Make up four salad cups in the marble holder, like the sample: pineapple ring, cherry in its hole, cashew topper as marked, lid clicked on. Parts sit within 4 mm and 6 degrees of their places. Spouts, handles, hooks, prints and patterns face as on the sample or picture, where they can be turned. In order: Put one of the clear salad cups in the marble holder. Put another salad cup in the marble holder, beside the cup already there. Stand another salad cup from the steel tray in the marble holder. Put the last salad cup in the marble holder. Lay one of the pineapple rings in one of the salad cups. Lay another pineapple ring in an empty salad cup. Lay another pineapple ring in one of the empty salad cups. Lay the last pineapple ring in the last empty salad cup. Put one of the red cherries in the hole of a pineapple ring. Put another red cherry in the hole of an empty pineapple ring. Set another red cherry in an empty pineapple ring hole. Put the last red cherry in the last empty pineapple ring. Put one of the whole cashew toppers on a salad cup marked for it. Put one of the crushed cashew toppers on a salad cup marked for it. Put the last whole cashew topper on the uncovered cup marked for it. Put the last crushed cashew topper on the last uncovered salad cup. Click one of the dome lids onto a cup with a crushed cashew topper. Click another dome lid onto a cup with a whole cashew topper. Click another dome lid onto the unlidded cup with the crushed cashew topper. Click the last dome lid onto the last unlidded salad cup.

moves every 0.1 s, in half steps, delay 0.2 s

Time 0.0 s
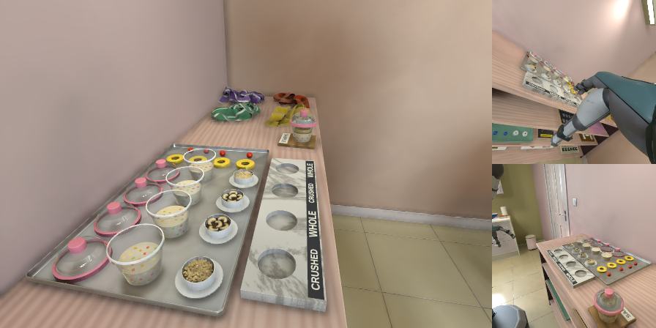C528 R585550305461588526432453556096t515488623i521606624m504606625e577453317

hold
B501500496
B505500486
B509500473
B514500460
B517499448
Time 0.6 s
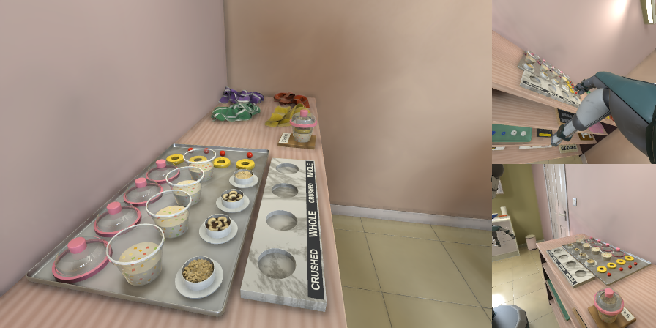C528 R586549309462588527434453559096t515488623i521606624m504606625e578453321

R500500502 B520499439
B523499433
B525498429
R500500502 B525498425
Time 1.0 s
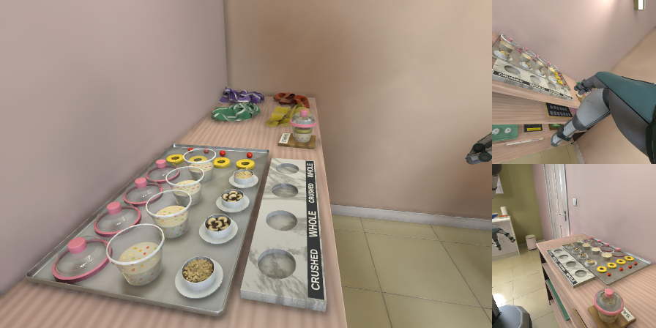C528 R590549327468588534445453570096t515488623i521606624m504606625e585453340

B525498427
B524498432
B522499437
B519499445
